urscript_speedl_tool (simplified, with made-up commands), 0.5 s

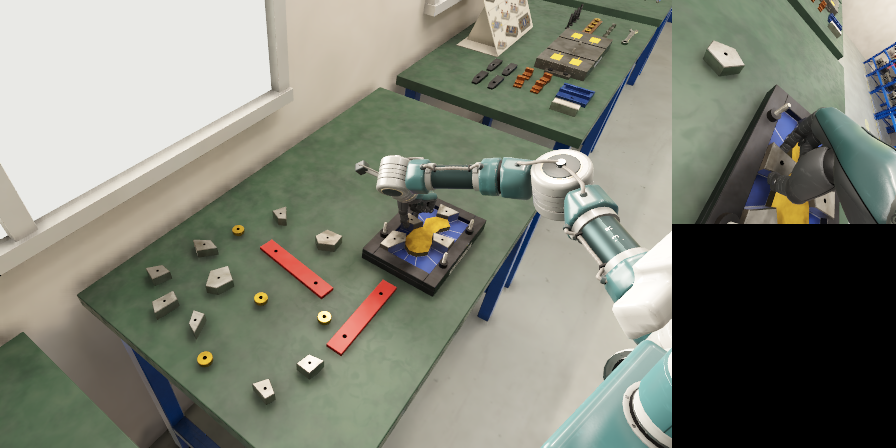R 207 805 867, 8 100 -5, 63 -1 78, 14, tips 15 27 124, 15 67 125, 6 45 63, -10 43 56, -22 42 51. Base. Camera 1696, 2 69 72, 100 -2 0

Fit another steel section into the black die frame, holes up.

speedl(in_tool([0.000, 0.000, 0.003, 0.00, 0.00, 0.00]), a=5)
rq_move(203)
set_thumb([-0.004, -0.045, 0.011])
set_index([-0.006, 0.045, 0.011])
set_middle([0.000, 0.000, 0.000])
set_ring([0.000, 0.000, 0.000])
set_little([0.000, 0.000, 0.000])
set_base([0.000, 0.000, 0.000])
